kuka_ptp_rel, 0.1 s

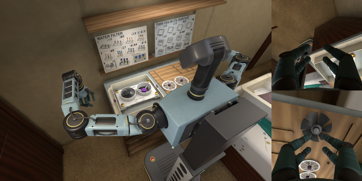R joints 84 75 -88 58 -83 88 -26, 447 -589 85, -1 11 -99, -99 -15 -1, 31, tips 18 -24 131, 19 24 131, -19 23 131, -19 -23 131. L joints 115 73 -111 82 -74 98 -22, 456 445 180, -8 -15 -99, 86 -50 0, 32, tips 19 24 131, 19 -24 131, -19 -24 131, -19 24 131. Torso joints 650. Base. Camera -177 368 828, 65 -26 -72, -43 -90 -6

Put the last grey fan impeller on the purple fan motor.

R: PTP_REL {A1 -1.06, A2 -0.19, A3 -0.24, A4 -0.05, A5 0.44, A6 -1.23, A7 -0.01}
R: GRIP(31.4)
L: GRIP(32.2)
